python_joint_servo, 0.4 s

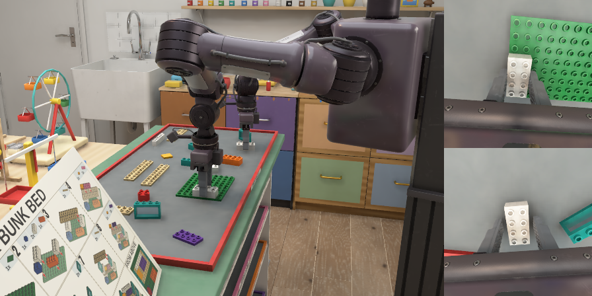R joints 102 41 -125 84 -64 12 -76, 539 -280 26, 0 0 -100, 48 -88 0, 45. L joints 103 33 -120 108 -65 3 -1, 439 137 31, 1 0 -100, 28 -96 0, 30. Torso joints 686. Base. Camera -188 1098 530, 49 -81 -32, -86 -51 0
right.servo_j([1.789, 0.715, -2.179, 1.460, -1.123, 0.213, -1.330])
right.gripper.move(0.045)
left.servo_j([1.794, 0.582, -2.088, 1.884, -1.138, 0.051, -0.021])
left.gripper.move(0.030)
torso.move(0.686)
base.move(0.000, 0.000, 0.000)

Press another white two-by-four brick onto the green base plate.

right.servo_j([1.791, 0.716, -2.179, 1.461, -1.125, 0.214, -1.332])
right.gripper.move(0.021)
left.servo_j([1.793, 0.580, -2.088, 1.881, -1.139, 0.052, -0.022])
left.gripper.move(0.045)
